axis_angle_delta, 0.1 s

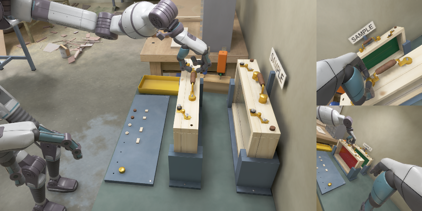R 619 -515 348, 25 15 -96, 84 46 30, 119, tips 21 -14 152, 30 130 154, 6 130 155. L 931 40 268, 0 1 -100, -100 0 0, 4, tips 25 -41 133, 27 -76 135, 8 -54 93. Base. Camera 952 -829 783, -16 77 -62, 99 15 -6

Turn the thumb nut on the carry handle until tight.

right position: 0.1 -0.1 -0.1; rotation: -0.18 0.98 -0.07 0.1; thumb: 0.0 0.0 0.0
left position: 0.2 0.0 -0.6; rotation: -0.02 0.01 -1.00 24.0; gripper: 0.3; thumb: -0.1 -0.1 0.0; index: 0.0 0.1 0.1; middle: 0.0 -0.1 0.0
base: 0.0 0.0 0.0
